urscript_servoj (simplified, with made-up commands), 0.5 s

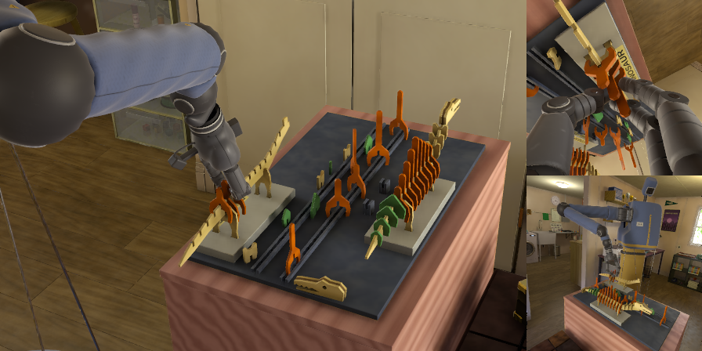R joints 89 75 -114 134 -48 -19 37, 535 -315 117, 26 29 -92, -22 95 24, 0, tips 0 -12 176, 15 15 178, -15 4 175. Torso joints 840. Base. Camera 284 -1552 927, 20 82 -53, 96 -27 -5
servoj([1.5495, 1.3139, -1.9945, 2.3426, -0.8296, -0.3384, 0.6489])
rq_move(255)
set_thumb([0.000, -0.012, 0.176])
set_index([0.015, 0.015, 0.178])
set_middle([-0.015, 0.004, 0.175])
set_torso([0.840])
set_base([0.000, 0.000, 0.0000])

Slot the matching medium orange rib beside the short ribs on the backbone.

servoj([1.5561, 1.3180, -1.9871, 2.3511, -0.8431, -0.3349, 0.6586])
rq_move(238)
set_thumb([0.000, -0.019, 0.176])
set_index([0.015, 0.020, 0.178])
set_middle([-0.015, 0.011, 0.176])
set_base([0.000, 0.000, 0.0004])
